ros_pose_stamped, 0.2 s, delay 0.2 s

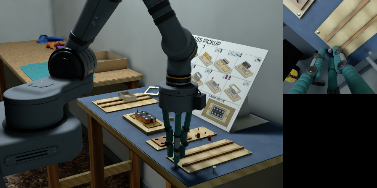R 396 -119 40, 0 0 -100, 100 -3 0, 22. Base. Camera -104 -839 493, 46 83 -31, 88 -48 -1
pose: {position: {x: 0.3961, y: -0.1194, z: 0.0401}, orientation: {x: -0.718, y: -0.696, z: 0.000, w: 0.002}}
gripper: {position: 0.0220}
base: {forward: 0.0000, left: 0.0000, turn_left: 0.000}

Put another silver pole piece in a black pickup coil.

pose: {position: {x: 0.3959, y: -0.1192, z: 0.0249}, orientation: {x: -0.719, y: -0.695, z: 0.000, w: 0.001}}
base: {forward: 0.0000, left: 0.0002, turn_left: 0.000}
